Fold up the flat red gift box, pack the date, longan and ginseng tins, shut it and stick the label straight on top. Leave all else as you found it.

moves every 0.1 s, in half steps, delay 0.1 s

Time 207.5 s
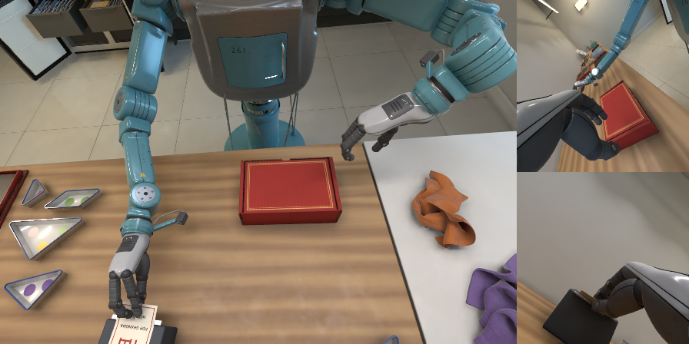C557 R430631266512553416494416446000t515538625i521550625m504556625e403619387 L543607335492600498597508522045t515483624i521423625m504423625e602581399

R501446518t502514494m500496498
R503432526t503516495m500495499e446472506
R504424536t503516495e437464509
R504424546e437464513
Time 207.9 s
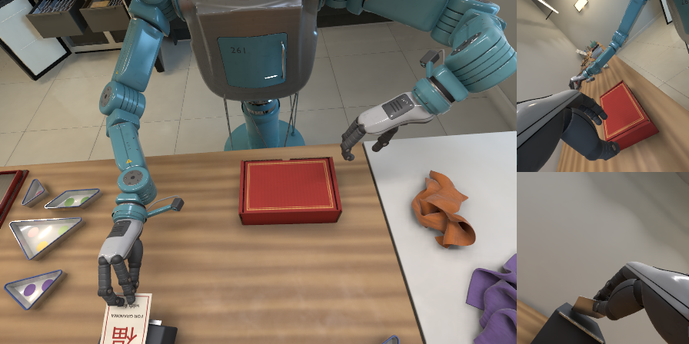C557 R430619270511553416494416446000t514539624i521548625m504554625e396616388 L543607336492600498597509522045t515483624i521423625m504423625e602581399

R506440554t503515495e444472518
R505456552
R505474538
R504486522
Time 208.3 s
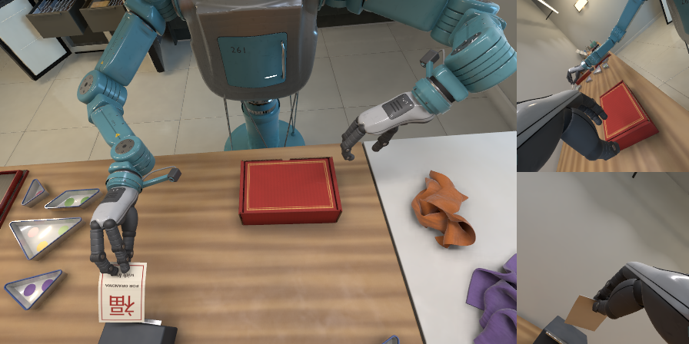C557 R431607281511553416494416446000t514539625i521548625m504554625e384610392 L543607336492600498597509522045t515483624i521423625m504423625e602581399

hold
R500498502
hold
hold
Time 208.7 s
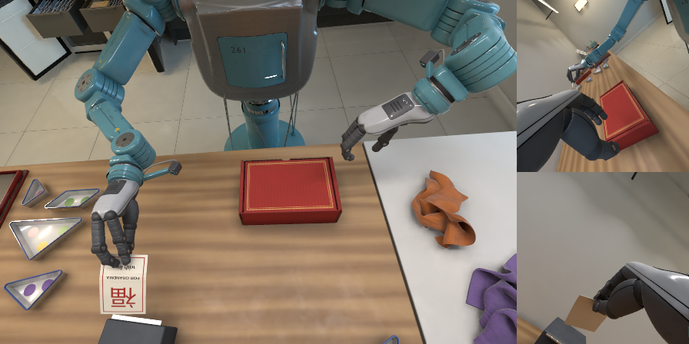C557 R432606282512553416494416446000t514539625i521548625m504554625e382609393 L543607336492600498597509522045t515483624i521423625m504423625e602581399

R533500525498500498500 Lt500499500i500501500
R568502551497500494500
R587502564497498492500m501495497e520528500
R585500564497500492500e526526497
